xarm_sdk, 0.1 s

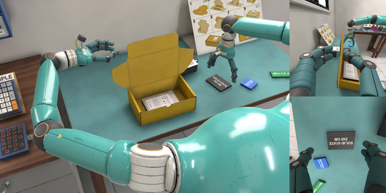R 568 -304 80, -1 1 -100, 97 25 -1, 121, tips 0 -70 146, 12 69 147, -12 68 147. L 635 165 290, 14 -98 -14, -99 -13 -3, 24, tips 0 21 145, 12 -20 146, -12 -20 146. Base. Camera -316 377 952, 69 -24 -69, -36 -93 -4
right.set_servo_cartesian([567.5, -303.5, 79.9, -179.5, -0.7, 104.2])
right.set_gripper_position(816)
right.move_thumb(0.0, -69.8, 145.6)
right.move_index(11.5, 68.7, 146.7)
right.move_middle(-11.5, 67.9, 146.8)
left.set_servo_cartesian([635.0, 165.1, 289.9, -168.8, -82.0, -93.3])
left.set_gripper_position(159)
left.move_thumb(0.0, 21.1, 145.4)
left.move_index(11.5, -19.6, 146.3)
left.move_middle(-11.5, -19.6, 146.1)
base.move(0.0, 0.0, 0.0)

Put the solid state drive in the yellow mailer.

right.set_servo_cartesian([570.6, -304.8, 78.8, -179.7, -0.5, 103.4])
right.set_gripper_position(823)
right.move_thumb(0.0, -70.4, 145.5)
right.move_index(11.5, 69.4, 146.5)
right.move_middle(-11.5, 68.6, 146.5)
left.set_servo_cartesian([634.8, 164.9, 288.8, -168.8, -82.0, -93.3])
left.set_gripper_position(163)
left.move_thumb(0.0, 21.4, 145.5)
left.move_index(11.5, -20.5, 146.5)
left.move_middle(-11.5, -20.0, 146.2)
base.move(0.2, -0.1, 0.0)
